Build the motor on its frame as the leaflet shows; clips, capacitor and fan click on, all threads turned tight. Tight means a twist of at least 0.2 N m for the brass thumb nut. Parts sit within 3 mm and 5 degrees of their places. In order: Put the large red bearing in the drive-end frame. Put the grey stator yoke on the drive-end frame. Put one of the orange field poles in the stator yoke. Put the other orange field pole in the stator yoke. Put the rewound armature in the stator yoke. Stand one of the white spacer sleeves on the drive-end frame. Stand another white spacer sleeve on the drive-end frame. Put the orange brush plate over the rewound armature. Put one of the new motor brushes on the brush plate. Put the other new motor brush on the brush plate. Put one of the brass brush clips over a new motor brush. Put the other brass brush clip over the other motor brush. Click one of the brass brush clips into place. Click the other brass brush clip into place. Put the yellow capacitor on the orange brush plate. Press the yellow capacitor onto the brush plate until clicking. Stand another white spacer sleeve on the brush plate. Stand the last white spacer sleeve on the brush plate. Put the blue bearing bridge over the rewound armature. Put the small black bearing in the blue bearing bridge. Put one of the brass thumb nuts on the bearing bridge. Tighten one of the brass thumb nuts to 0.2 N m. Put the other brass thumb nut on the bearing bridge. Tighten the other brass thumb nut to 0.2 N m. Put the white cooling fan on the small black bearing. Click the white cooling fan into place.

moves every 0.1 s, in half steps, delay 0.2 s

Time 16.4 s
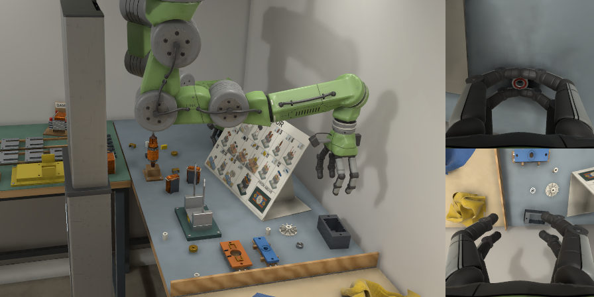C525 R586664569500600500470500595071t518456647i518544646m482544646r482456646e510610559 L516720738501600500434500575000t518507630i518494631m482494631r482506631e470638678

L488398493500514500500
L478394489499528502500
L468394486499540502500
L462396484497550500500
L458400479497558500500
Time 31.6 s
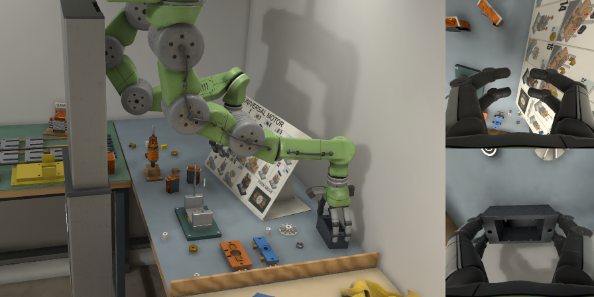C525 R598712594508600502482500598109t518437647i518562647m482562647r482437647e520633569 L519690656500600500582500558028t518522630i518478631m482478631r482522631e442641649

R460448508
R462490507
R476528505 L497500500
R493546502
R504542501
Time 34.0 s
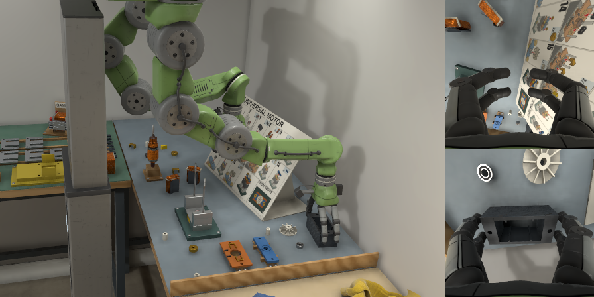C525 R590715596509600502482500598125t518429647i518571646m482571646r482429647e514636568 L518689656500600500582500558028t518522630i518478631m482478631r482522631e442641649

R500426500
R497412500t500502500i500497500m500497500r500503500
R497398500t500508500i500491500m500491500r500508500
R498392499t500511500i500488500m500488500r500512500
R500388500t500510500i500488500m500488500r500511500
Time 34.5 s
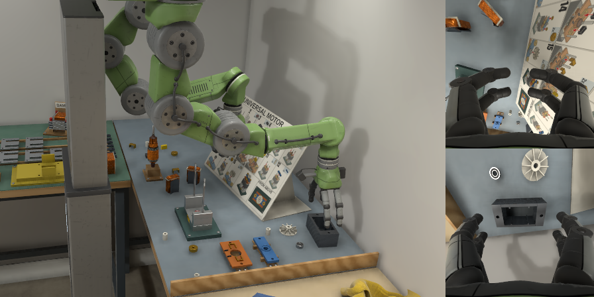C525 R590696596509600502482500598118t518432647i518567647m482567647r482432647e511631567 L518689656500600500582500558028t518522630i518478631m482478631r482522631e442641649

R500390500499496502500t500507500i500488500m500488500r500511500
R500406500496482502500t500505500i500488500m500488500r500511500
R498430499495462504500t500505500i500489500m500489500r500511500
R497484500495436504500t500506500i500495500m500495500r500509500
R498540499494416505500t500508500i500496500m500496500r500504500
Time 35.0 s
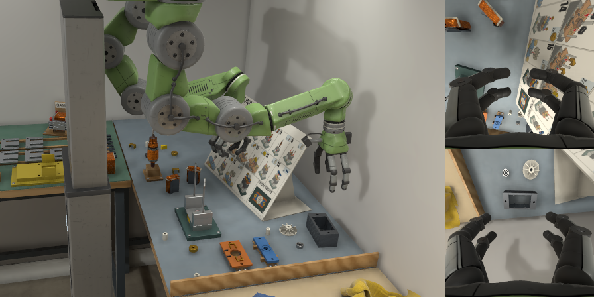C525 R590671596508600501469501595086t518445647i518548647m482548647r482450647e513621568 L518689656500600500582500558028t518522630i518478631m482478631r482522631e443641649

R498576499494408505500t500509500r500503500
R500586500495406504500i500484499m500484499r500514499
R500592500496406502500t500498500i500499500m500499500r500502500
R498592499496408502500t500501499
R498582499498416503500
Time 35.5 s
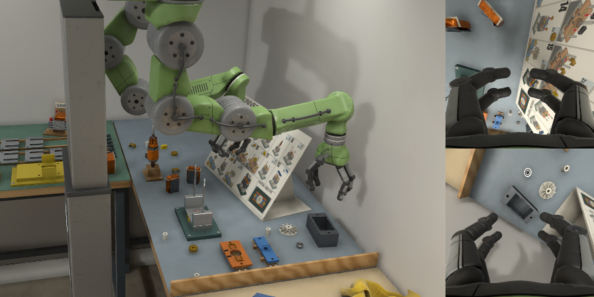C525 R590688596503600501409502542066t518455647i518537646m482538646r482462647e516624569 L518689656500600500582500558028t518522630i518478631m482478631r482522631e443641649

R497572500499426502500
R497554500500444500500
R497536498500464500500
R498516499500482500500
hold
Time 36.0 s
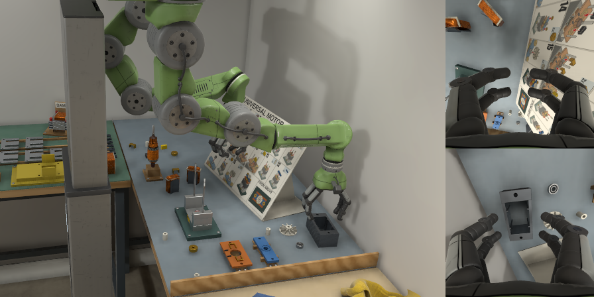C525 R590706596500600500402500483071t518456646i518544647m482544647r482457647e519627570 L518689656500600500582500558028t518522630i518478631m482478631r482522631e442641649

hold
hold
R500514497
R502528497501500498500
R502532497
R500526500
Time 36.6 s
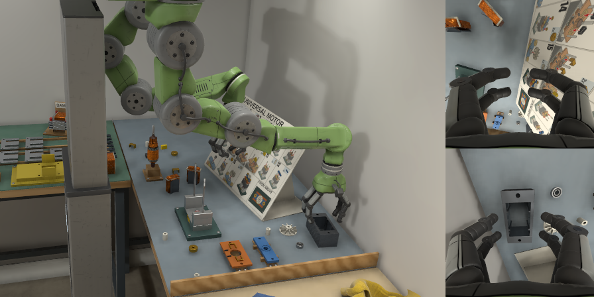C525 R590708595500600500402500482071t518456646i518544647m482544647r482457647e519629570 L518689656500600500582500558028t518522630i518478631m482478631r482522631e442641649

R497520500
R498514499
hold
Re510482503
R497498500
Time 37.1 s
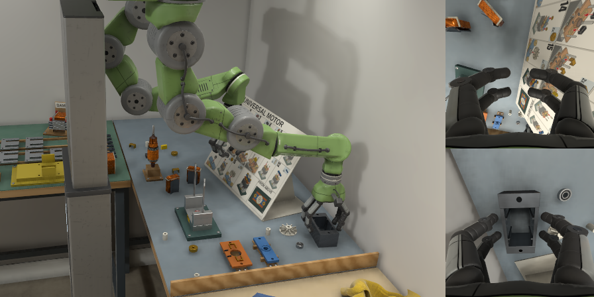C525 R590715595500600500402500482071t518456646i518544647m482544647r482457647e520630570 L518689656500600500582500558028t518522630i518478631m482478631r482522631e442641649

Rt500503500i500497500m500497500r500503500e508486503
Rt500505500i500495500m500495500r500505500
Rt500505500i500495500m500495500
Rt500505500i500495500m500495500r500505500
Rt500505500i500495500m500495500r500505500
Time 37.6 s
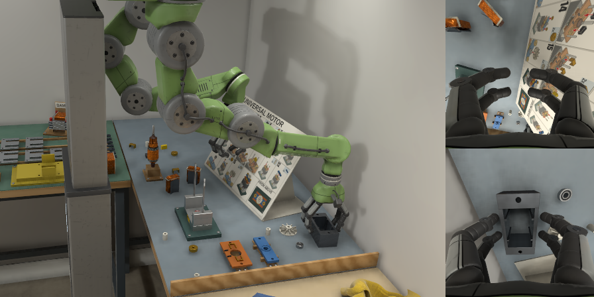C525 R590715595500600500402501482065t518460646i518541647m482541647r482460647e521628570 L518689656500600500582500558028t518522630i518478631m482478631r482522631e442641649

Rt500505500i500495500m500495500r500505500
Rt500501500i500495500m500495500r500505500
Ri500499500m500499500r500501500
Rt500517496i500476494m500476494r500525493
Rt500535488i500454480m500454480r500547479
Rt500545479i500441465m500441465r500560464
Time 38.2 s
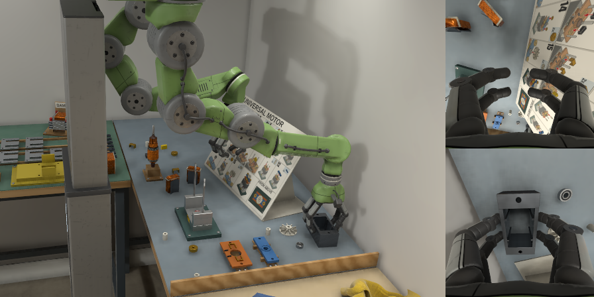C525 R590715595501600500402501482053t518465646i518534647m482534646r482465647e521628570 L518689656500600500582500558028t518522630i518478631m482478631r482522631e442641649

R498498499
Rr500558466
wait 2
R498480499
R498464499
R502442501
R500434503
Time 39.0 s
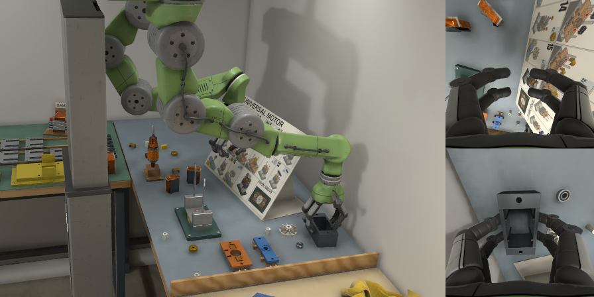C525 R590713595500600500402500482050t518467646i518533646m482534646r482467646e520628570 L518690656500600500582500558028t518522630i518478631m482478631r482522631e442641649

R499436502
R499450502
R500470500
Re509488502
hold
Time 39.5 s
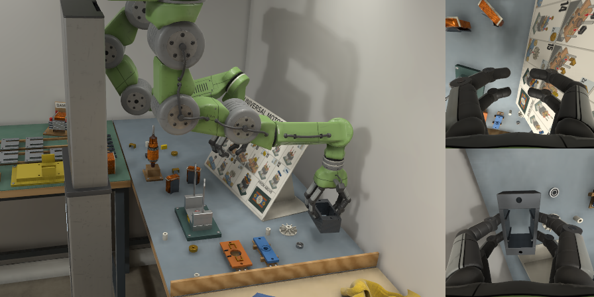C525 R590702595501600500402501482050t518467646i518533646m482534646r482467646e518625569 L518689656500600500582500558028t518522630i518478631m482478631r482522631e442641649

hold
R497490500
B494500500
B484500500
B472500500
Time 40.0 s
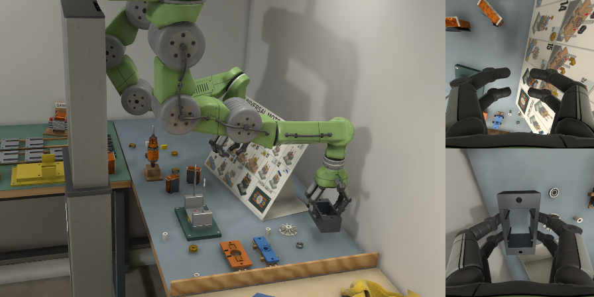C525 R590702595500600500402500482050t518467646i518533646m482533646r482467646e518624569 L518690656500600500582500558028t518522630i518478631m482478631r482522631e442641648

B461499500
B451499500
B443499500
B437499500
B434499501
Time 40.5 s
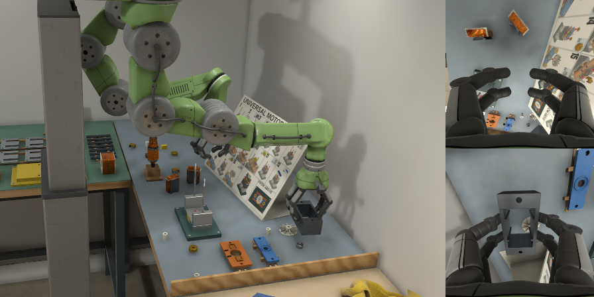C525 R566701587501600500402501482050t518467646i518533646m482534646r482467646e496624562 L494689648500600500582500558028t518522630i518478631m482478631r482522631e420641642

B433499501
B433499500
B435499500
B440499500
B446499500
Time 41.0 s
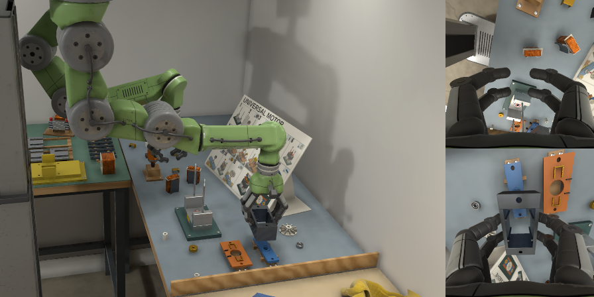C525 R533701576501600500402501482050t518467646i518533646m482534646r482467646e464624552 L461689637500600500581500558028t518522630i518478631m482478631r482522631e388641630

B455499500
B465499500
B476500500
B488500500
hold
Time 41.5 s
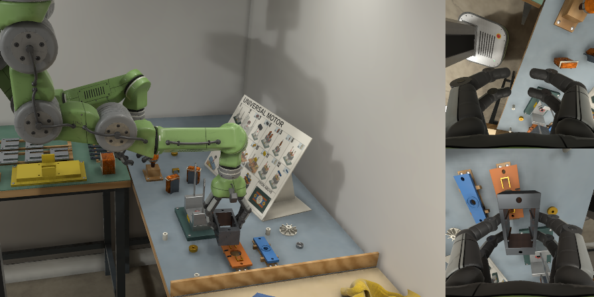C525 R514701570501600500402501482050t518467646i518534646m482534646r482467646e443624544 L442689630500600500582500558028t518522630i518478631m482478631r482522631e367641623

hold
hold
hold
hold
hold
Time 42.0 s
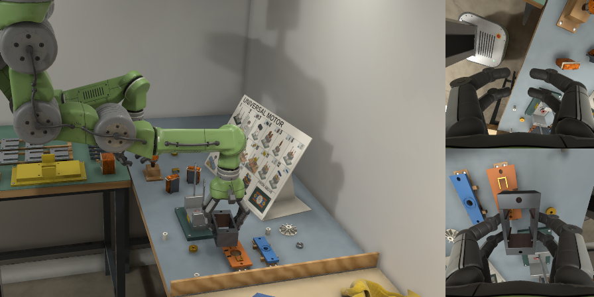C525 R515702570500600500402500482050t518467646i518533646m482534646r482467646e443624544 L443690631500600500581500558028t518522630i518478631m482478631r482522631e367641623

hold
hold
hold
R501476508
R503456517
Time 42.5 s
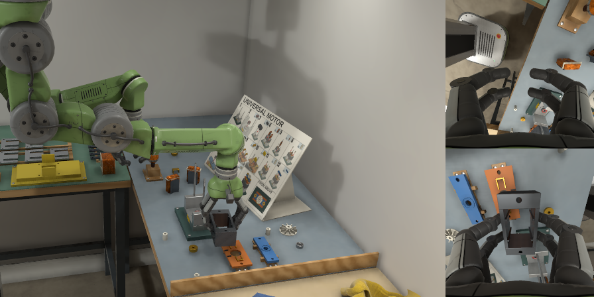C525 R515701570500600500402500482050t518467646i518533646m482534646r482467646e443624544 L442690630500600500581500558028t518522630i518478631m482478631r482522631e366641623

R505432526500498500500
R508420533
R512408541500496500500
R512404544
R506404546500496500500e518464526
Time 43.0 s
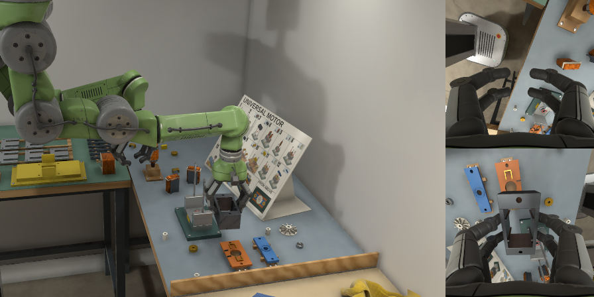C525 R517684578500600500402500479050t518467646i518533646m482534646r482467646e445618548 L442689630500600500581500558028t518522630i518478631m482478631r482522631e366641623

R495408551500496500500
R476416557500496500500
R456426560500494500500
R434450556502492501500
R422470552502492501500
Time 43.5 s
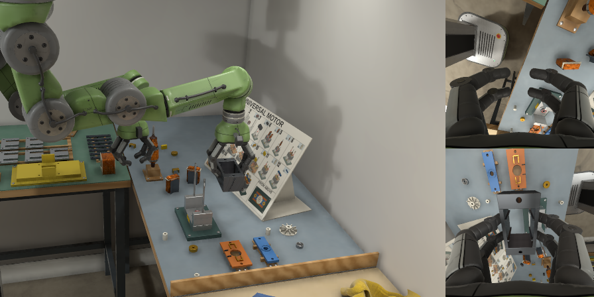C525 R514666591500600500403500476050t519467646i518533646m482534646r482467646e446609554 L442690631500600500581500558028t518522630i518478631m482478631r482522631e366641623

R424488543500492500500
R435496537500494500500
R457508521
R477510511
R490506503
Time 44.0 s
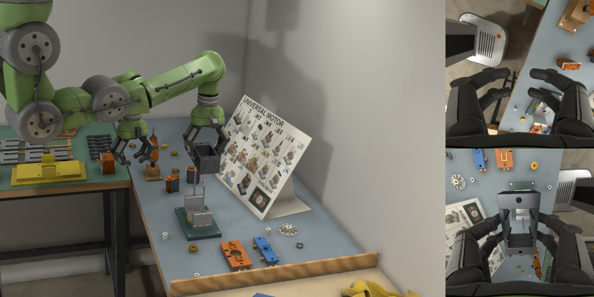C525 R497664602501600500404500470050t519467646i518533646m482534646r482467646e436611556 L442689631500600500581500558028t518522630i518478631m482478631r482522631e366642623

R496496499502498501500
hold
R497490498500500500500
R497492498
R497494498
